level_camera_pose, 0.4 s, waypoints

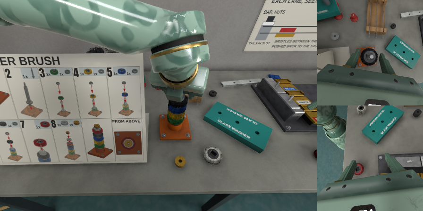R 470 311 253, -62 78 -10, -18 -1 98, 83. L 56 257 299, 15 84 52, 96 0 -29, 55. Base. Head 0 46. Camera 417, 0 72 70, 100 0 0
R617578313438578490482499598083 L514564325515584552596500471055 B500500500 E500500

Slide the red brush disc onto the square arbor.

R623583299 L513560321515585551596500471055 E499500
